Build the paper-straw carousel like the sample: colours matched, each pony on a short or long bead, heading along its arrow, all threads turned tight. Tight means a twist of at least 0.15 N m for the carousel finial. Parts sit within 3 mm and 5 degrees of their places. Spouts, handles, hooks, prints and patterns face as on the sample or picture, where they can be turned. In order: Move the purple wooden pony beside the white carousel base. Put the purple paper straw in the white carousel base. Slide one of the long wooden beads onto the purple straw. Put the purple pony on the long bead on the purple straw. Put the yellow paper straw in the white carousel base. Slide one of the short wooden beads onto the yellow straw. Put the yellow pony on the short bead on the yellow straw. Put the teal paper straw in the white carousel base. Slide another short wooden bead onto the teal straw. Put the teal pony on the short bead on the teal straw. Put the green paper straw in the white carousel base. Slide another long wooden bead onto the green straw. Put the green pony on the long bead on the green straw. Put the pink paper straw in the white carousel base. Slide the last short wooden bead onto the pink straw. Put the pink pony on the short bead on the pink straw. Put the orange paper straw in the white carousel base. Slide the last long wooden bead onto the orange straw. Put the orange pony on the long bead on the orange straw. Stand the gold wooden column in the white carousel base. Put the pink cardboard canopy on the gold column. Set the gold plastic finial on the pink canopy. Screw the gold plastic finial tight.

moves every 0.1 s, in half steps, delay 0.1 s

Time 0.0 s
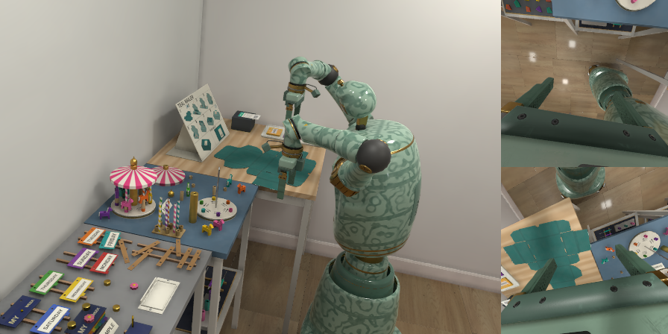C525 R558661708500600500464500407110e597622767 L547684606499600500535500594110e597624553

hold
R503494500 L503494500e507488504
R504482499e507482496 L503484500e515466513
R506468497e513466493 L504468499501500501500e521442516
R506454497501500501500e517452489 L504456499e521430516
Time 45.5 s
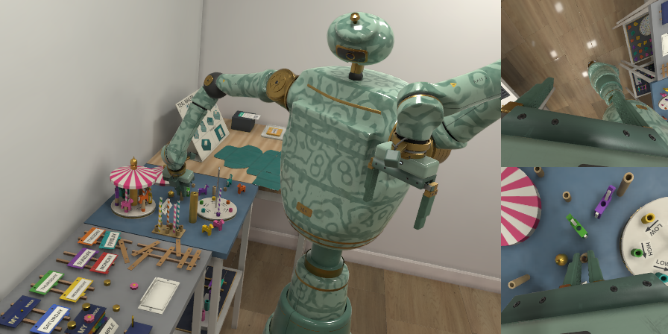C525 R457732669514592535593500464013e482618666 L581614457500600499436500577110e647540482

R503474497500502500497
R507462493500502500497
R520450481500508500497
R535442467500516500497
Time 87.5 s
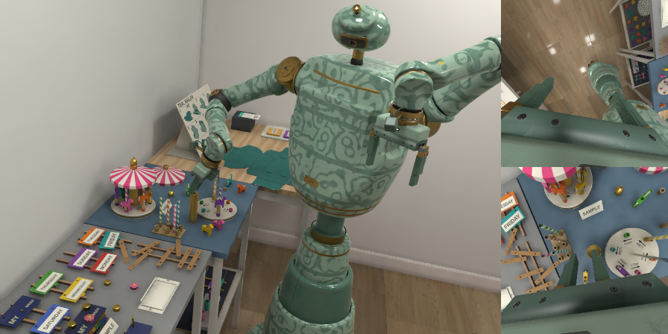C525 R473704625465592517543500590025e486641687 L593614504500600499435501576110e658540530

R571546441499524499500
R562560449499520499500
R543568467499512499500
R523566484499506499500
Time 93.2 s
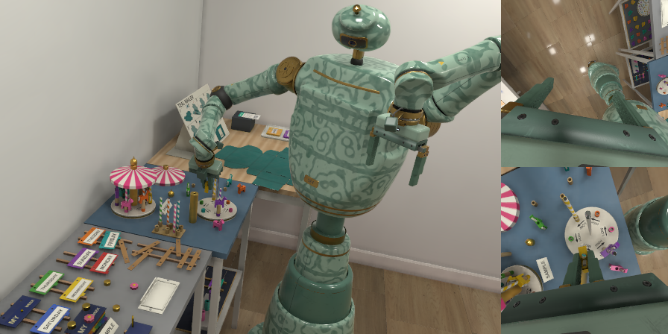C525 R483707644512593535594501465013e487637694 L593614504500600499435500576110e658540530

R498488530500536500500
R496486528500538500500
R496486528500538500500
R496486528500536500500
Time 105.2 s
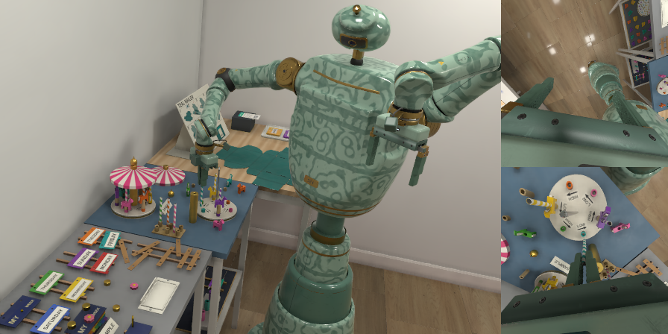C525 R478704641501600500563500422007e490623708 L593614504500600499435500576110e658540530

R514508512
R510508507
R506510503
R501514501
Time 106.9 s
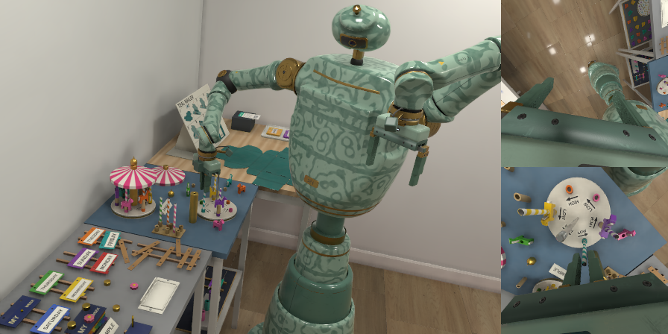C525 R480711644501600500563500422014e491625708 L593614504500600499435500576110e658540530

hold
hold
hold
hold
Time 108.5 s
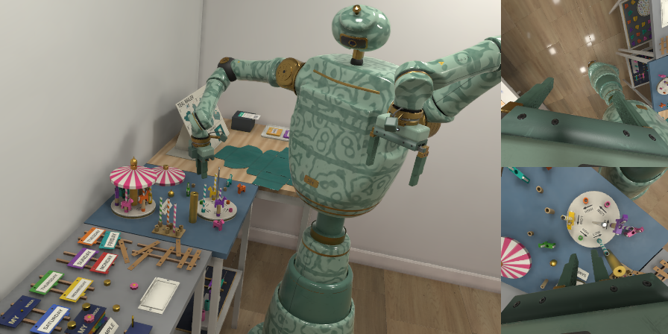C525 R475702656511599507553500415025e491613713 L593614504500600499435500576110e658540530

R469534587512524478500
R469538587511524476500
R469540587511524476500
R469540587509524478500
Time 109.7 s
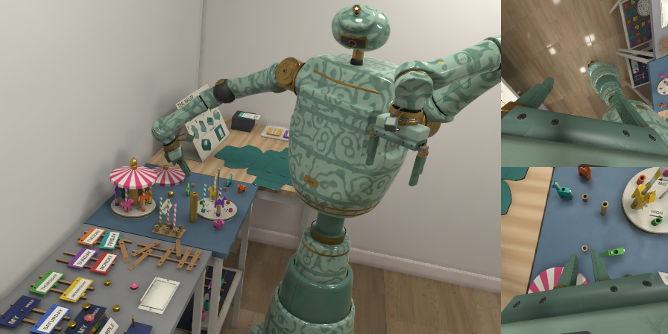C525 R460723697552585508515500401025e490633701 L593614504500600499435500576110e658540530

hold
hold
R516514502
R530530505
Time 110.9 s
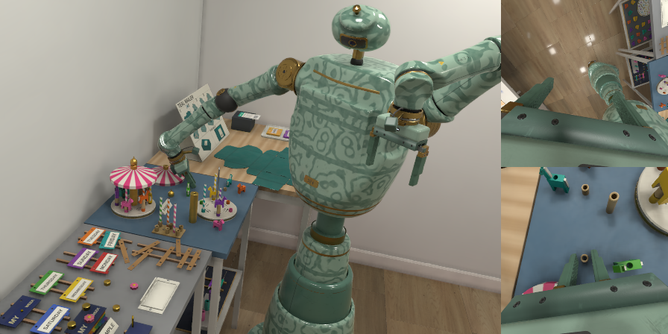C525 R466736698551586508515500401025e492641698 L593614504500600499435500576110e658540530

hold
R501500501500500500496
hold
R500500500500500500496
hold
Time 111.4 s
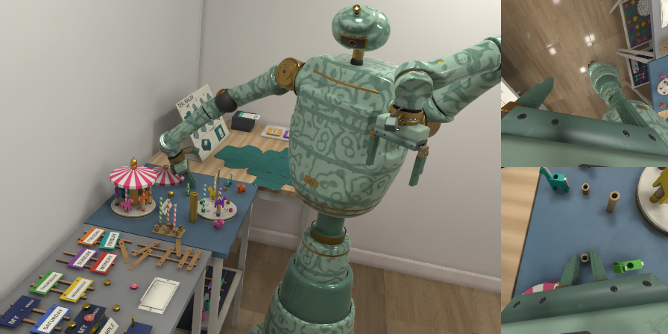C525 R466736698551586508515500401021e492641698 L593614504500600499435500576110e658540530

R500498500500500500496
hold
R500500500500500500496
R500500500
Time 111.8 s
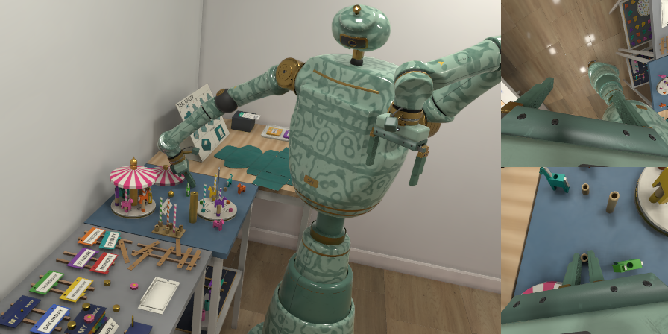C525 R466736698551586508515500401014e492641698 L593614504500600499435500576110e658540530

hold
hold
R500492500
R500482500
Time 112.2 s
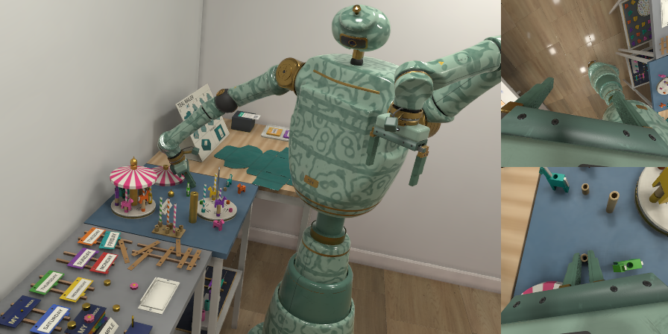C525 R466736698551585508515500401013e492641698 L593614504500600499435500576110e658540530

R500464497
R503450492500504500500
R506440478499510499500
R511436459499518499500
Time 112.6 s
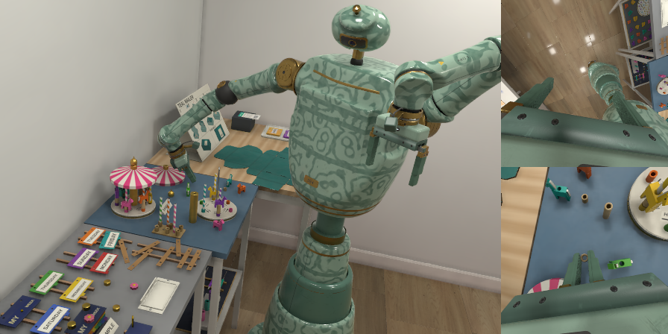C525 R466728697551586508514501401013e492634703 L593614504500600499435500576110e658540530

R514442440500528497500
R516448424499534499500
R516452416499536499500
R518452414499538499500
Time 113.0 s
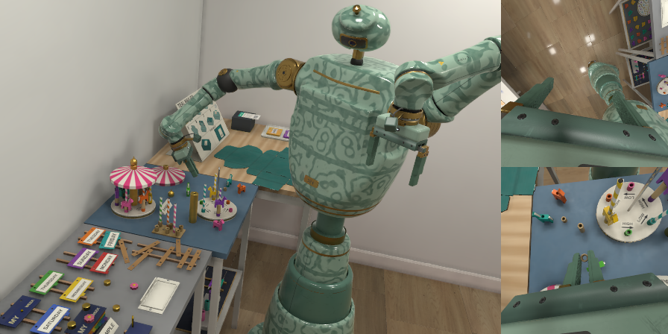C525 R469716684552586498494501400013e491624709 L593614504500600499435501576110e658540530

R516452413499538499500
R516454413499538499500
R516456413499538499500
R515460414499538501500
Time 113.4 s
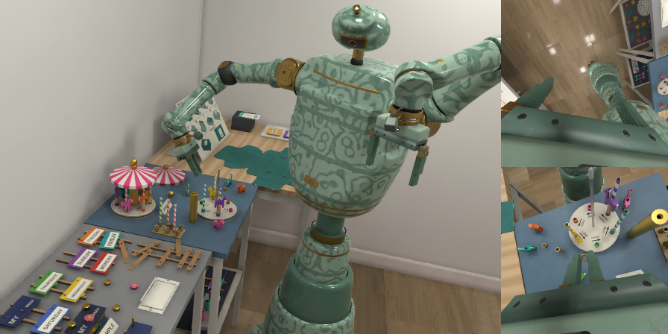C525 R473706666549585484467501405013e491618712 L593614504500600499435501576110e658540530

R513468418499536501500
R513474427499532499500
R510484444499524499500
R507492463497516500500
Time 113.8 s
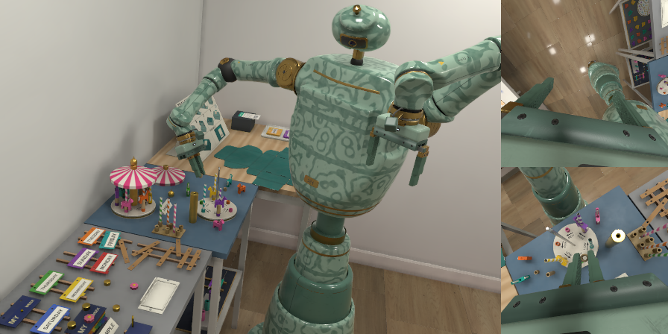C525 R476700650544586473446502416013e491615712 L593614504500600499435501576110e658540530

R502496482
R502498496500504500500
hold
hold
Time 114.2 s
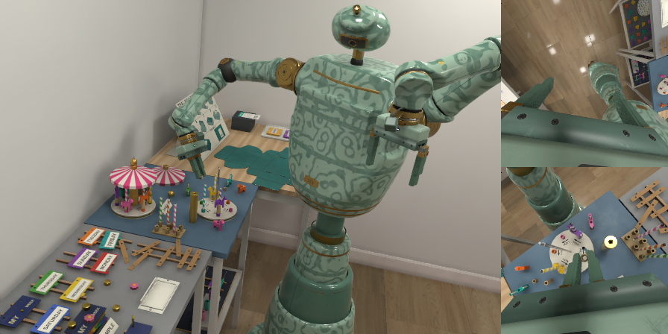C525 R477699646542585470441501419013e491615712 L593614504500600499435501576110e658540530

R513502490
R523506484
R523508486
R514506492
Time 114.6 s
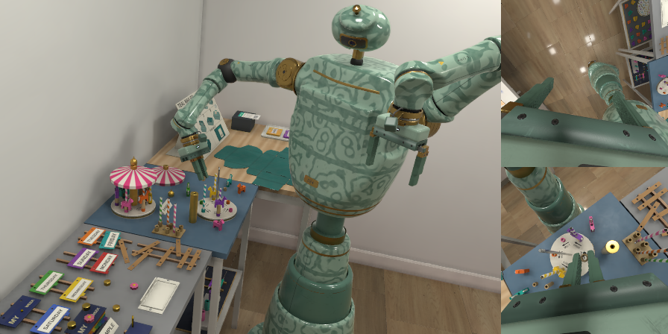C525 R480700644542585470441501419013e491615712 L593614504500600499435500576110e658540530

R507510496
R503514497
R500516500
R499512501
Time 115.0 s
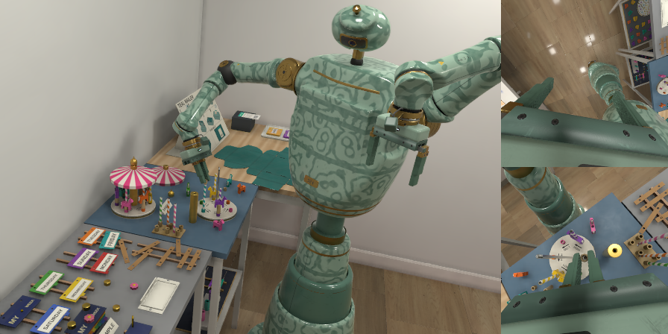C525 R481703643543585470441501419013e491617712 L593614504500600499435500576110e658540530

hold
R500502500
hold
hold
R501518499
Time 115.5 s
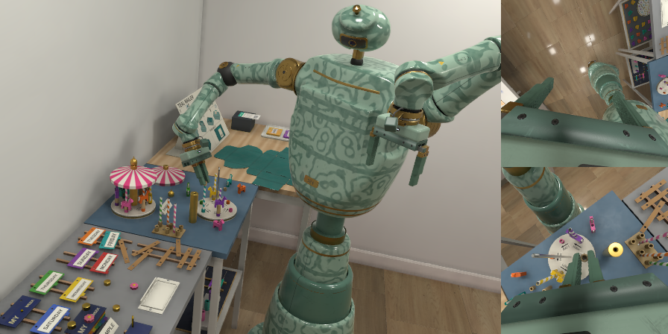C525 R481704644542585470441501419013e491618711 L593614504500600499435500576110e658540530

R501540499
R501560499
R500572500
R500576500
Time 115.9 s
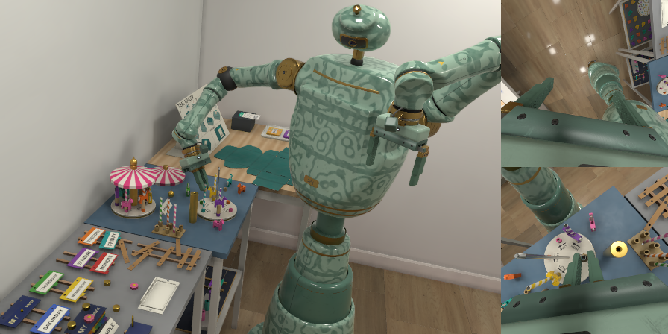C525 R481712643543585470441501419013e491624709 L593614504500600499435500576110e658540530

R501570501
R501554501
R500538500
R499522501
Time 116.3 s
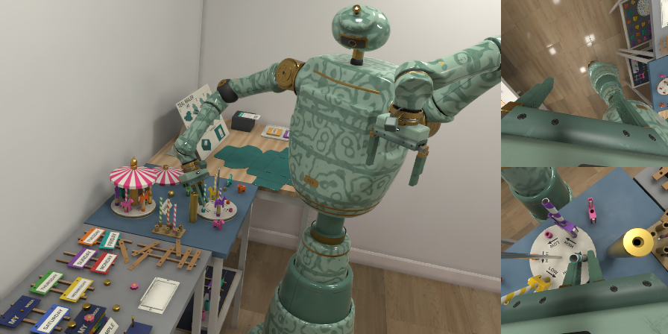C525 R481726643543585470441501419013e493634705 L593614504500600499435500576110e658540530

R500510500
R500504500
hold
R500500500
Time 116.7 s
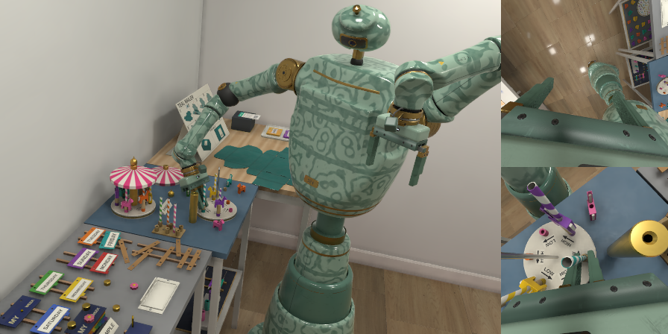C525 R481729643542585470441501419013e493636703 L593614504500600499435500576110e658540530

hold
R500500500500500500510
R500500500500500500508
R500498500
R500486500
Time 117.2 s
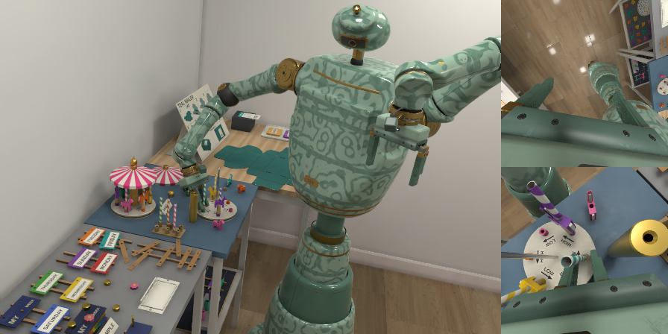C525 R481729643543585470441501419021e493636703 L593614504500600499435500576110e658540530

R500468500
R500442500
R500422500
R501408501
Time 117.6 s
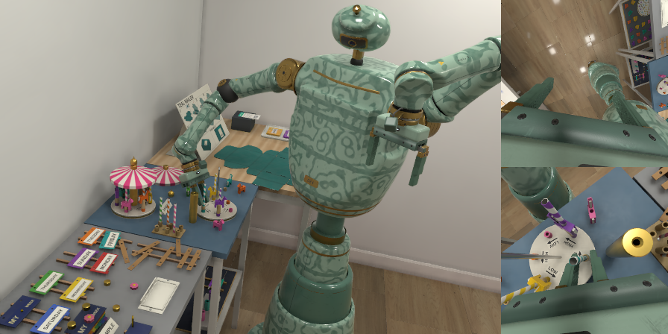C525 R481723643542585470441501419021e492632706 L593614504500600499435500576110e658540530

R501406501
R501418501
R501434501499498499504
R504446507500490500500
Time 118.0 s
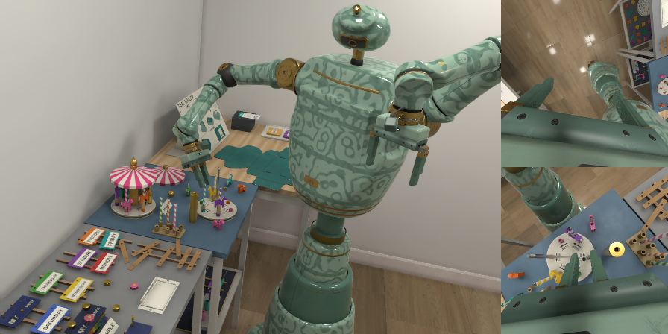C525 R481704644542586470441501419021e491618711 L593614504500600499435501576110e658540530

R508452517500484500500
R512456527500476500500
R515462536500468500500
R517470541500462500500
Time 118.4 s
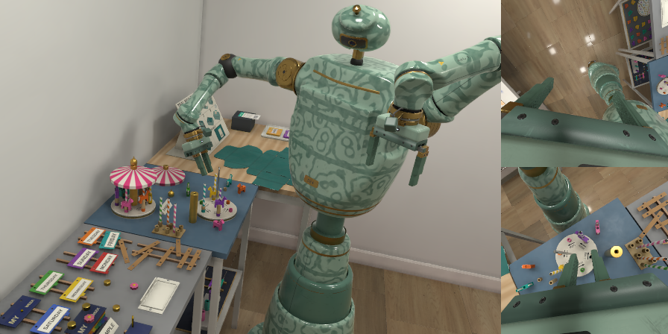C525 R482694647544586475450501413025e491610714 L593614504500600499435501576110e658540530

R517480544503462500500
R516490543501462501500
R517494541501462501500
R516498543501462501500
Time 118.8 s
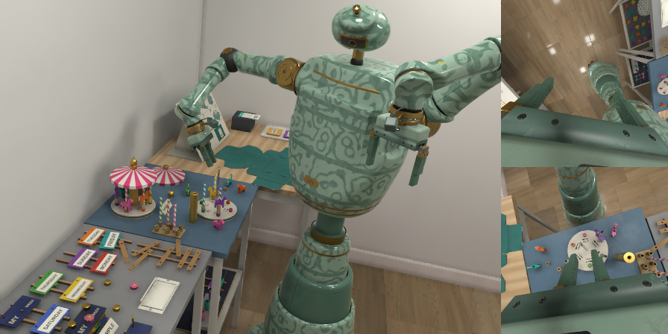C525 R486689656549586488475500403025e492605715 L593614504500600499435500576110e658540530

R516502543501462501500
R516510543500462500500
R516516543500462500500
R514524544501462501500
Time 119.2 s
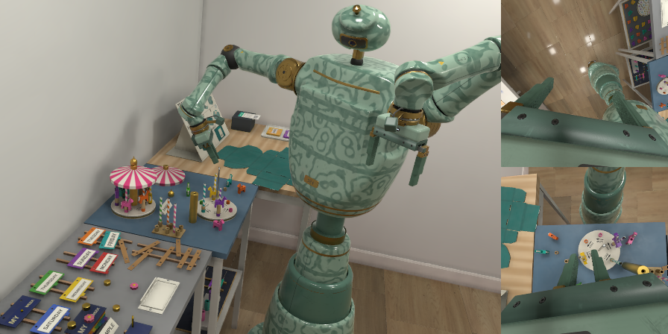C525 R489690665549587502503500400025e493603716 L593614504500600499435500576110e658540530

R516530543500462503500
R514532541500464503500
R514532541500464503500
R514534541500462500500
